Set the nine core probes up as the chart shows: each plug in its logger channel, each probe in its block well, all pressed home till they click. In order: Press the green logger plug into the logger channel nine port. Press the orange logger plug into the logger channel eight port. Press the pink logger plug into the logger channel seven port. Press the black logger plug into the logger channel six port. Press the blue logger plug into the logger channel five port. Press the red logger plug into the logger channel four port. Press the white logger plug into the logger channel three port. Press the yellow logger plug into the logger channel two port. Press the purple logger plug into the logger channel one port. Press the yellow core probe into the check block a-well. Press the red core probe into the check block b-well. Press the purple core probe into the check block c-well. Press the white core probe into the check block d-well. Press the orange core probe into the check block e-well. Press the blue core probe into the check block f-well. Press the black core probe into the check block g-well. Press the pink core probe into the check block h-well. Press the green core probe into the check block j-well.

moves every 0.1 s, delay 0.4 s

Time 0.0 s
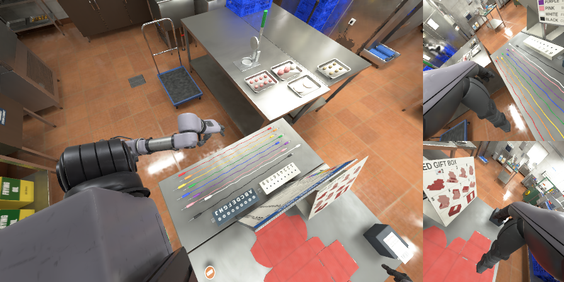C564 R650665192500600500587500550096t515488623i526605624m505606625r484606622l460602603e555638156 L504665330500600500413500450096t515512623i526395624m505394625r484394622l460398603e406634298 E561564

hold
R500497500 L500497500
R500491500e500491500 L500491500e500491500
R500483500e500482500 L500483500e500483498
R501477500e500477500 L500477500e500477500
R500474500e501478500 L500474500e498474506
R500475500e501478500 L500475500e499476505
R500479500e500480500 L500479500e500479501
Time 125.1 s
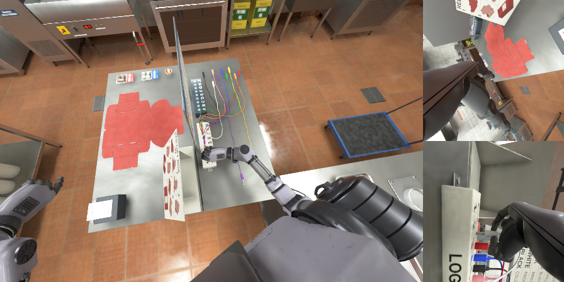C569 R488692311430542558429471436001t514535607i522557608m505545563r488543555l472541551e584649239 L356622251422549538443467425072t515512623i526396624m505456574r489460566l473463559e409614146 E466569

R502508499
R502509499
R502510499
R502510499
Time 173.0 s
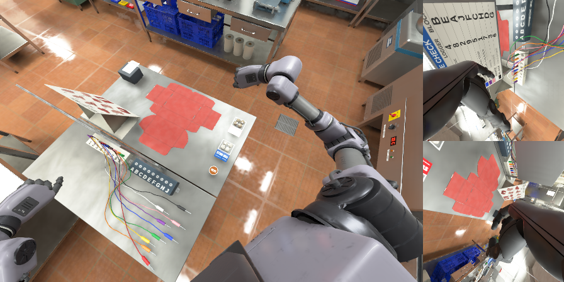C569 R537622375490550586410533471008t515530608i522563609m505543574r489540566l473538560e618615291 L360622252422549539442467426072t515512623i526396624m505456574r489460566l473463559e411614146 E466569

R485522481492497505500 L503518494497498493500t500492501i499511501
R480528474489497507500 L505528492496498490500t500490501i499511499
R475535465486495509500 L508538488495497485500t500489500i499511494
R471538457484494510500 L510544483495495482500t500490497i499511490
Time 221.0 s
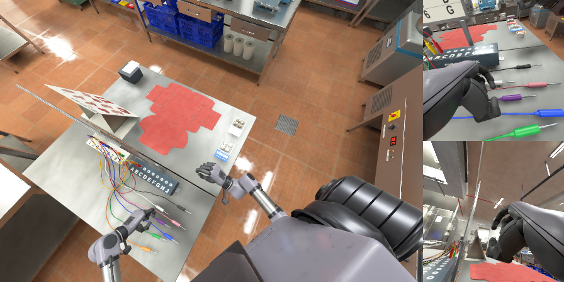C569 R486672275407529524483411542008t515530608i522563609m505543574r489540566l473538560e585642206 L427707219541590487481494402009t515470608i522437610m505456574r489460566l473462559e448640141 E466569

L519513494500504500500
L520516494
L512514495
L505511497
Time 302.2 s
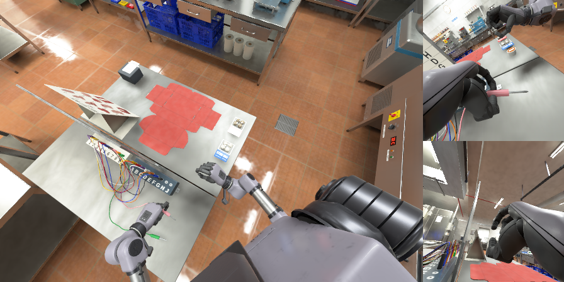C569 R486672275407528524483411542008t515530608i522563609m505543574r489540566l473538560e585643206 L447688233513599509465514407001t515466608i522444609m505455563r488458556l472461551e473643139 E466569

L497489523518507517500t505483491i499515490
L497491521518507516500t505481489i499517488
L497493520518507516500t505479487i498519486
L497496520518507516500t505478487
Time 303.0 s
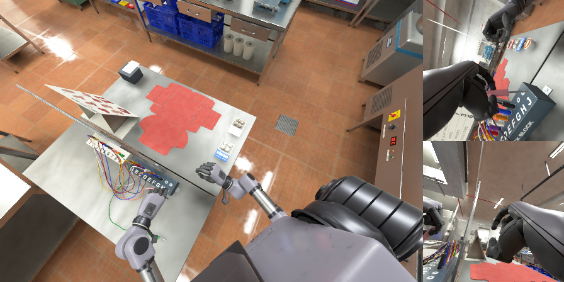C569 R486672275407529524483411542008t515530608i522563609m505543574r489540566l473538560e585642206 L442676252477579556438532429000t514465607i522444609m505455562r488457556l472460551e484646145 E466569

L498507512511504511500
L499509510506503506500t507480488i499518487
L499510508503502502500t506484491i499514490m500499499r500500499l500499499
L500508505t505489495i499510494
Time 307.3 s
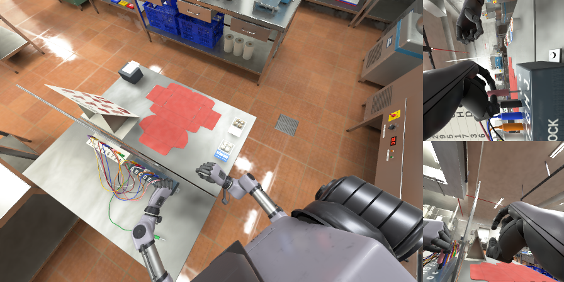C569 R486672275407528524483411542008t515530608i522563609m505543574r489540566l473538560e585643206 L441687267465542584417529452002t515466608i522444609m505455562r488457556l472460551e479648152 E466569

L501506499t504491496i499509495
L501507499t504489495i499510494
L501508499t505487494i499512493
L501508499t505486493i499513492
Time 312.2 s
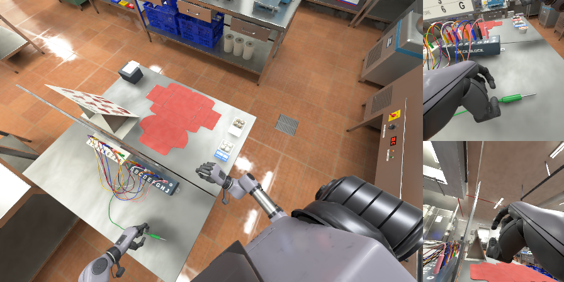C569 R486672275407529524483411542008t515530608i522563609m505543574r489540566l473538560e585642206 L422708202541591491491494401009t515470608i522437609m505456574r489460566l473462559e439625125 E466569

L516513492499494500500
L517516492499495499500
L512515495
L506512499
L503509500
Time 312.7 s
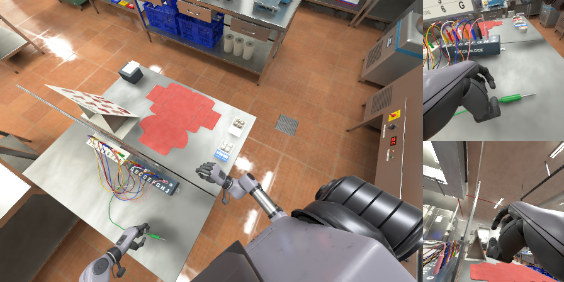C569 R486672275407528524483411542008t515530608i522563609m505543574r489540566l473538560e585643206 L422708202541591491492494401009t515470608i522437609m505456574r489460566l473462559e441625124 E466569

L501506499
L500504499
hold
Lt500500501
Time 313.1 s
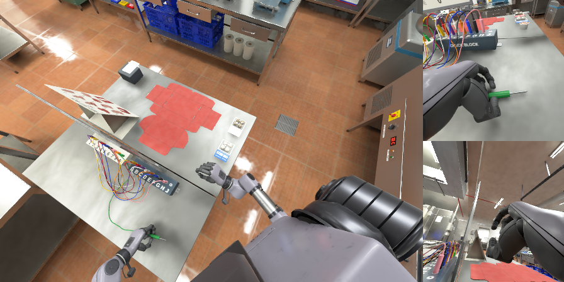C569 R486672275407529524483411542008t515530608i522563609m505543574r489540566l473538560e585642206 L429715199543590493497493400009t515470608i522437609m505456574r489460566l473462559e447628124 E466569

hold
Lt500500501
Lt500499501i500501500
Lt500496500i500505500
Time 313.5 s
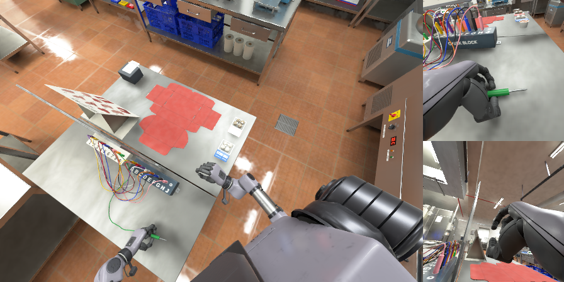C569 R486672275407529524483411542008t515530608i522563609m505543574r489540566l473538560e585642206 L429717199543590493497493400009t515470608i522437609m505456574r489460566l473462559e448629125 E466569

hold
Lt500496500i500505500
Lt500500501
Lt501494497i500507496m500500499r500500499l500500499
Lt502485492i499515490m500500497r500500497l500500497
Lt503478487i498520485
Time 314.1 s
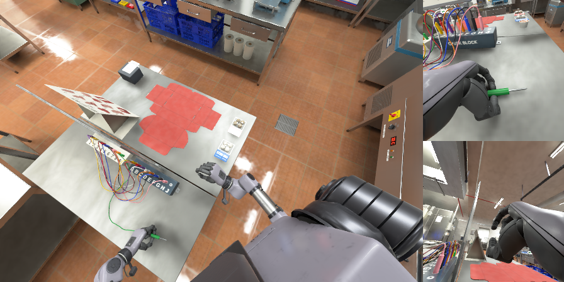C569 R486672275407529524483411542008t515530608i522563609m505543574r489540566l473538560e585643206 L429717199542590493497493400004t516467608i522441610m505456574r489460566l473462559e448629125 E466569

Lt503483491i499515490m500500497r500500497
L499498501t503486494i499513493m500500497r500500497l500500498
L499494501t503491496i499509496m500500497l500500498
L498487503m500500497r500500497l500500498
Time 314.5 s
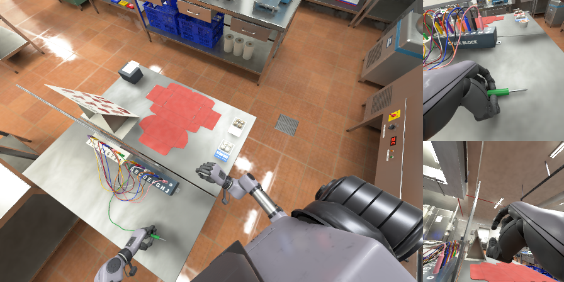C569 R486672275407529524483411542008t515530608i522563609m505543574r489540566l473538560e585643206 L429717199543590493497493400001t516466607i522443609m505456573r489460565l473462558e448629125 E466569

L498480505501500501500m500500497r500499497l500499498
L500472512502501502500
L504466518503502504500m500500497r500499497l500499498
L509463526508504509500
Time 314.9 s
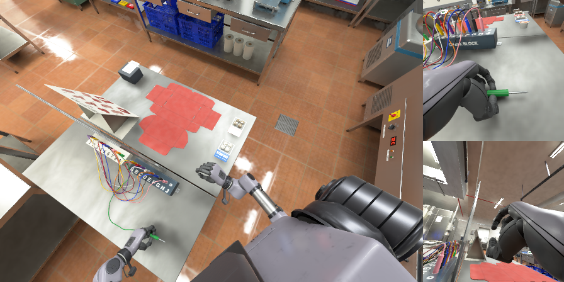C569 R486672275407529524483411542008t515530608i522563609m505543574r489540566l473538560e585643206 L429715199542590493497493400000t514465607i522444609m505456568r489460561l473462555e448629125 E466569

L514461533513507514500m500500497r500499498l500499498
L517465535516509517500t504489495i499510494m500499498
L517470536517509518500t504486493i499513492r500499499l500499499
L516476534517509518500t505484492i499515491r500499500
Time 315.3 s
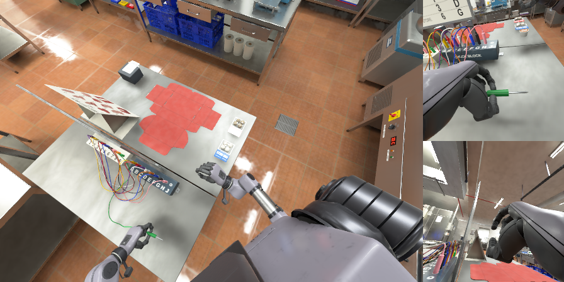C569 R486672275407528524483411542008t515530608i522563609m505543574r489540566l473538560e585643206 L429704204539592494496495400000t514465608i522444609m505456566r488459558l473461553e444623121 E466569

L515479532516510518500t505482490i499516489
L515481531516510518500t505480488i499518487
L514484530516509518500t505482490i499516489
L513487530517509518500t505480489i498518488
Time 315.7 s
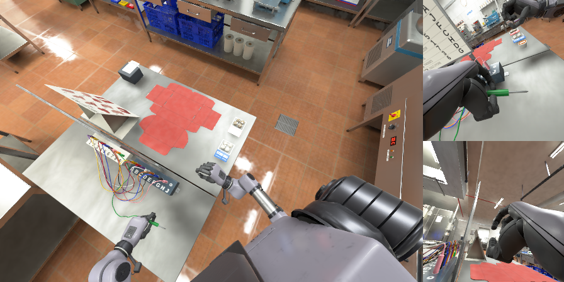C569 R486672275407528524483411542008t515530608i522563609m505543574r489540566l473538560e585643206 L435688221514598514481516403001t514465608i522444609m505455563r488457556l472460551e451625119 E466569

L512489529517509518500t506478487i498520486
L511491527516509518500
L511493526516509519500
L510496525516509518500
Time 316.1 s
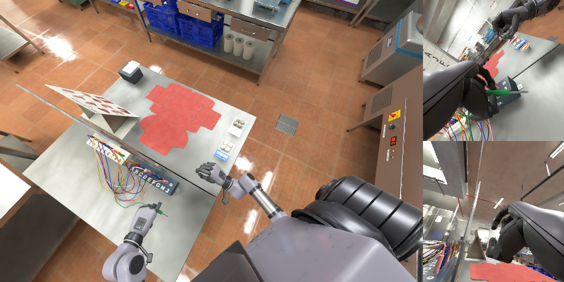C569 R486672275407528524483411542008t515530608i522563609m505543574r489540566l473538560e585642206 L440680235491593536461530413000t514465607i522444609m505455563r488457556l472460551e470635126 E466569

L508497525516510518500
L506500524516510518500
L505503522516509518500
L504505518514508515500
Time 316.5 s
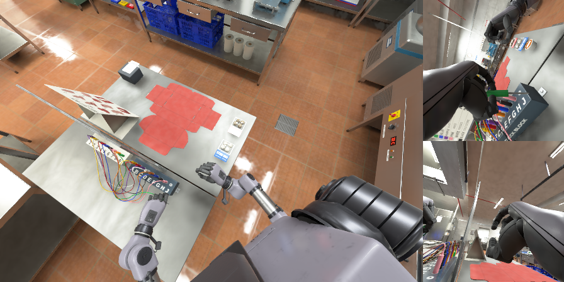C569 R486672275407529524483411542008t515530608i522563609m505543574r489540566l473538560e585642205 L444676248473576559441536428000t513465607i522444609m505455563r488457556l472460551e486641137 E466569

L502506514511506512500
L501509511506504507500
L501511508t507480488i498518487
L501509505t507484491i499514491m500499499r500500499l500499499
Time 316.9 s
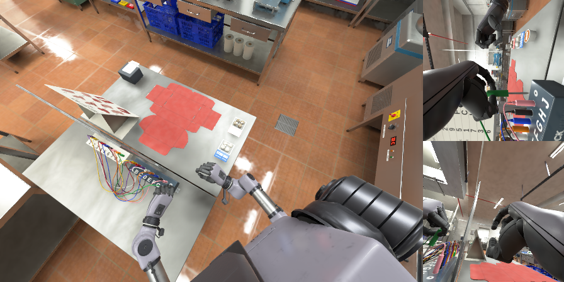C569 R486672275407529524483411542008t515530608i522563609m505543574r489540566l473538560e585642205 L447676259466552578423532445000t513465607i522444609m505455563r488457556l472460551e489644143 E466569

L500505501t506489494i499510494r500499498
Lt505490495i499509495r500500499
hold
L500501500r500500501
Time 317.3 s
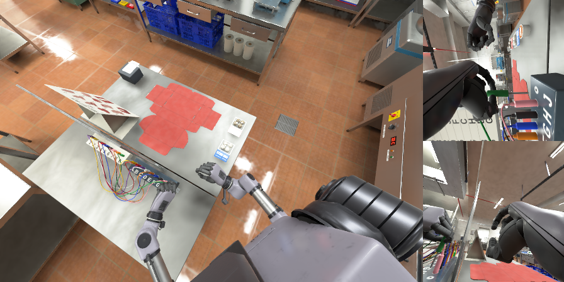C569 R486672275407529524483411542008t515530608i522563609m505543574r489540566l473538560e585642205 L447679264465542584418529451000t513465607i522444609m505455563r488457556l472460551e487646147 E466569

hold
hold
hold
hold
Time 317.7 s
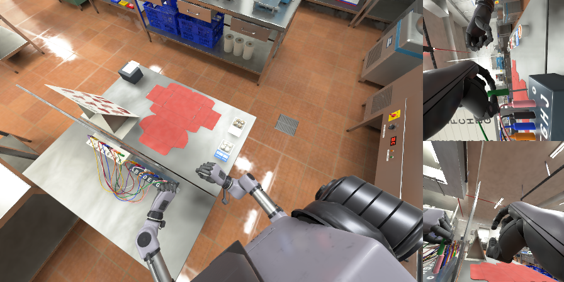C569 R486672275407529524483411542008t515530608i522563609m505543574r489540566l473538560e585642206 L447680264466543584418530451002t515466608i522444609m505454562r488457555l472459550e487646147 E466569

L500501501499500502500
L499503502499500504500
L500504502499500503500
L500504500
hold
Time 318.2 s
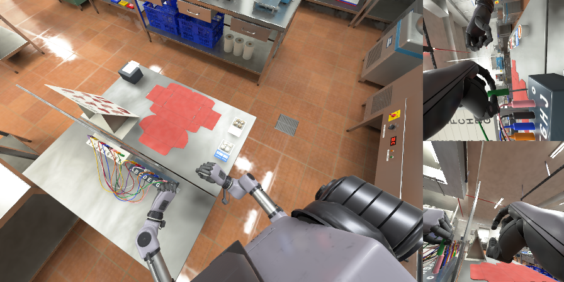C569 R486672275407529524483411542008t515530608i522563609m505543574r489540566l473538560e585643206 L447680264465543584418529451002t515466608i522444609m505454562r488456555l472459550e487646147 E466569

hold
L500500500
hold
hold
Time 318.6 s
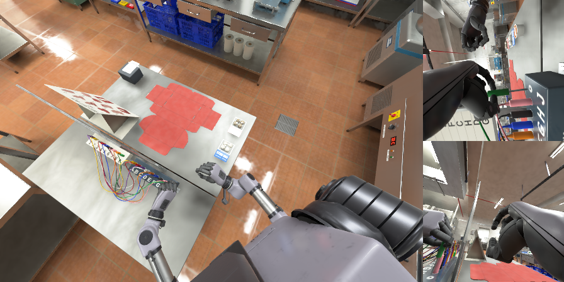C569 R486672275407529524483411542008t515530608i522563609m505543574r489540566l473538560e585643206 L447682264464543583417526451002t515466608i522444609m505454562r488456555l472459550e488647149 E466569

L500501500
hold
L500502501
hold
L500502500
L500502500
L500503500
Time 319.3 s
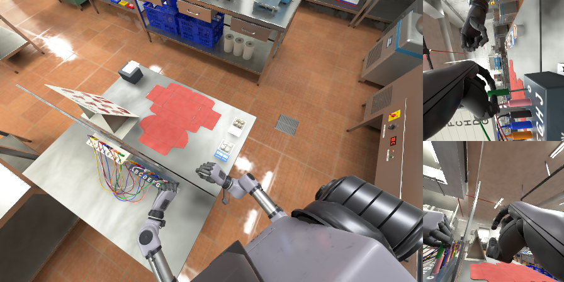C569 R486672275407529524483411542008t515530608i522563609m505543574r489540566l473538560e585643206 L447682264464543583417526451002t515466608i522444609m505454562r488456555l472459550e488647149 E466569

L500503500
L500503499
L500502499
L501503499
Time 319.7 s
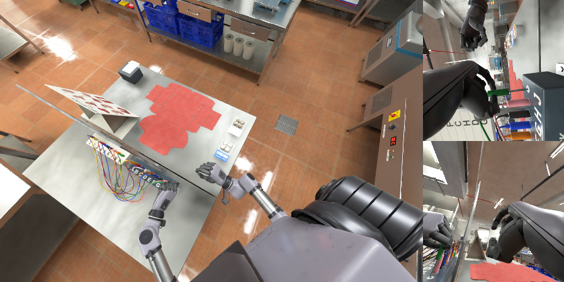C569 R486672275407529524483411542008t515530608i522563609m505543574r489540566l473538560e585643206 L447683264464543583417526451002t515466608i522444609m505454562r488456555l472459550e488647149 E466569

L501503499
L501503499
L500504500
hold
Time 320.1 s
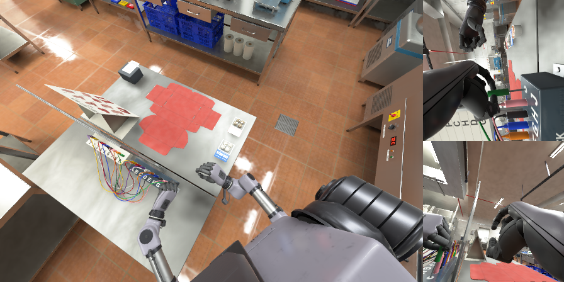C569 R486672275407529524483411542008t515530608i522563609m505543574r489540566l473538560e585643206 L447684264464543583417526451002t516466608i522444609m505454562r488456555l472459550e487647149 E466569

hold
hold
hold
L500502499t503490495i499508495m500501501
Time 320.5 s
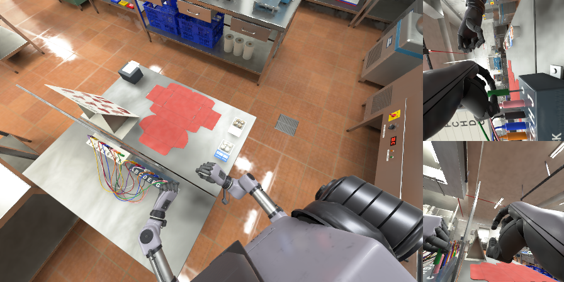C569 R486672275407529524483411542008t515530608i522563609m505543574r489540566l473538560e585643206 L447686264464542583417526451002t516466608i522444609m505454562r488456555l472459550e487647149 E466569

L500504499t503491496i499508496
L500504500t503492496i499507496
L501505500
L501505499t503491495i499508495
L501506499t503489495i499510494
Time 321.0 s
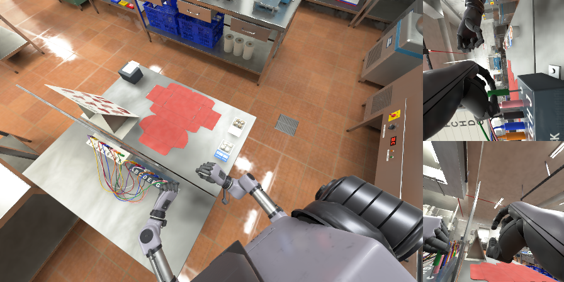C569 R486672275407529524483411542008t515530608i522563609m505543574r489540566l473538560e585643206 L447687264464543583417526451002t516466608i522444609m505455562r488456555l472459550e487647149 E466569

L500505499t503493497i500506497
L501505499t503492497i499507497
L501506499t503490496i499509496
L501507499t504489495i499510495
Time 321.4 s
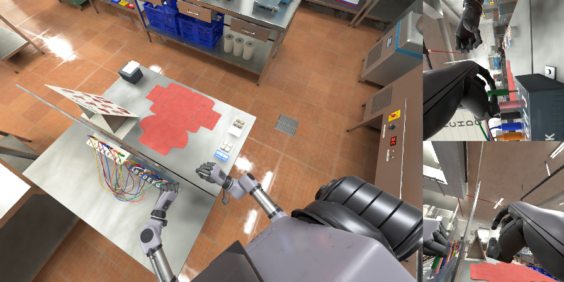C569 R486672275407529524483411542008t515530608i522563609m505543574r489540566l473538560e585643206 L447688263464543583417526451002t516466607i522443609m505455563r488456555l472459550e487647149 E466569

L501507500t504487494i499512493
L501508499t505486493i499513492
L501508499t506485492i499514491
L501507499
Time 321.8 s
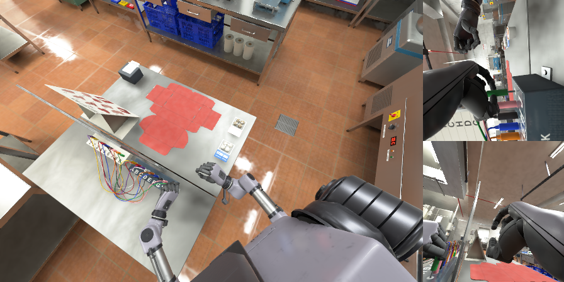C569 R486672275407528524483411542008t515530608i522563609m505543574r489540566l473538560e585643206 L447690263464542583417526451001t515465607i522443609m505455563r488456555l472459550e487647149 E466569

L501506499
L501507499
L501507499
L501506499
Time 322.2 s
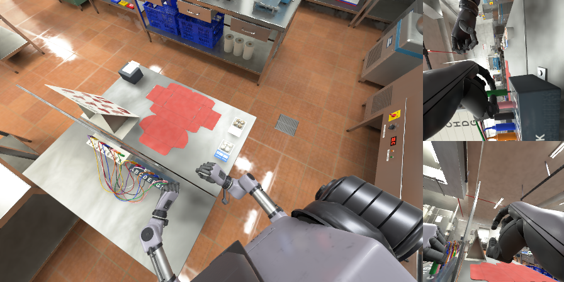C569 R486672275407528524483411542008t515530608i522563609m505543574r489540566l473538560e585643206 L447692263464542583417526451001t514465607i522444609m505455563r488456555l472459550e486647150 E466569

L501505499
hold
L501503499
hold
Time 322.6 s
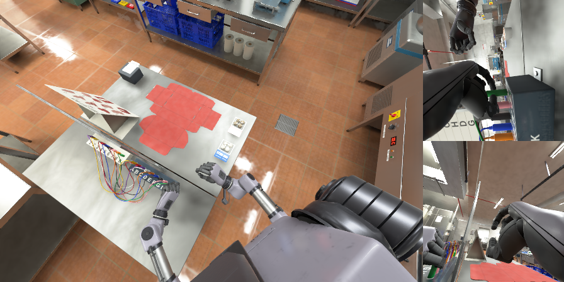C569 R486672275407528524483411542008t515530608i522563609m505543574r489540566l473538560e585643206 L447694263464542583417526451001t514465607i522444609m505455563r488456555l472459550e486647150 E466569

Lt504488494i499511494
L500501500t502496498i500504498
L500500500t500501500i500499500
L500499500
L500498498t500501500i500499500
L501496494t500501500i500499500
L502494489t500503500i500497500
L503489479t501507500i501493500m500501503r500501503l500501503
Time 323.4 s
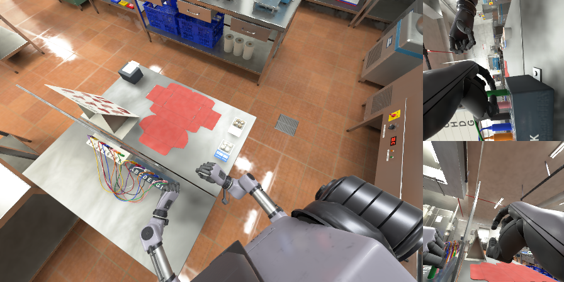C569 R486672275407529524483411542008t515530608i522563609m505543574r489540566l473538560e585643206 L447694263464543583417526451002t514466607i522443609m505455563r488456555l472459550e485647150 E466569

L503483469499499498500t501509501i501490500m500501506r500501505l500501504
L501478458493497493500r500501505l500501504
L497474452488495488500m500500506r500501505l500501505
L493471451484493484500m500500506r500501505
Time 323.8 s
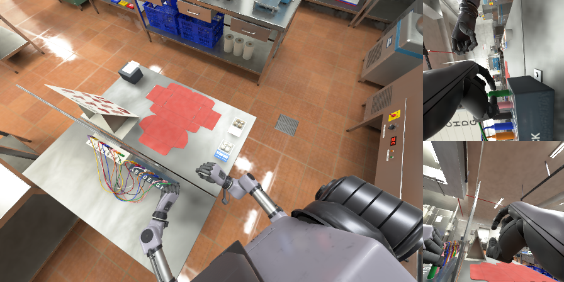C569 R486671275407529524483411542008t515530608i522563609m505543574r489540566l473538560e585642206 L448693262464543583417526451004t514467607i522441609m505455563r488456555l472459550e486646147 E466569

L489472454483492483500r500502504l500501504
L487475461486493486500m500500503r500502503l500501503
L487480469490494490500r500501502l500501502
L490487480494496494500
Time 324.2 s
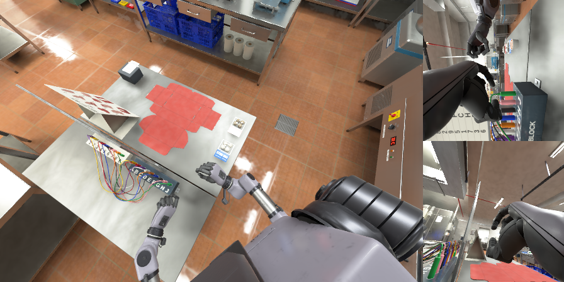C569 R486671275407528524483411542008t515530608i522563609m505543574r489540566l473538560e585643206 L448685247465551579420528446017t515476608i523431609m505456568r488458560l472460554e482636128 E466569

L494492489497498497500
L497497495
L499499498
hold
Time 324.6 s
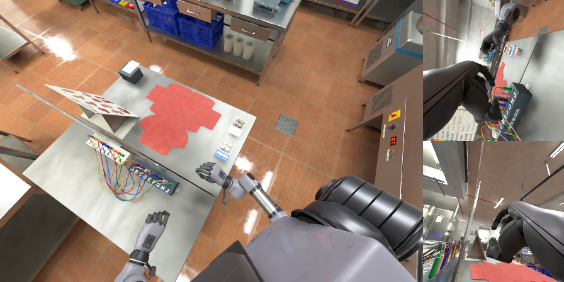C569 R486672275407528523483411542008t515530608i522563609m505543574r489540566l473538560e585643206 L444675228472574562433531433018t515476608i523431609m505456574r489460565l473462559e462617109 E466569

hold
hold
hold
hold
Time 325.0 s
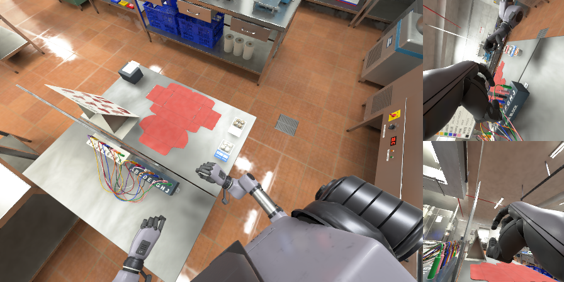C569 R486672275407529524483411542008t515530608i522563609m505543574r489540566l473538560e585643206 L442672223474577558436531430018t515477608i523431609m505456574r489460566l473462560e454609106 E466569

hold
hold
hold
hold
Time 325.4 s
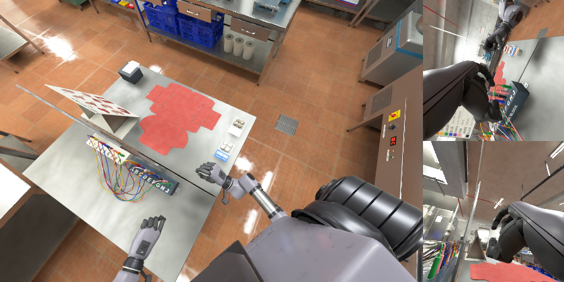C569 R486672275407529524483411542008t515530608i522563609m505543574r489540566l473538560e585642206 L442672223474577558436531430018t515477608i523431609m505456574r489460566l473462560e454609106 E466569

hold
hold
hold
hold
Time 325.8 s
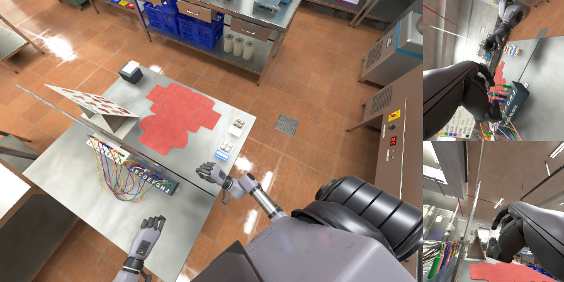C569 R486672275407529524483411542008t515530608i522563609m505543574r489540566l473538560e585642206 L442672223474577558436531430018t515477608i523431609m505456574r489460566l473462560e454609106 E466569

done
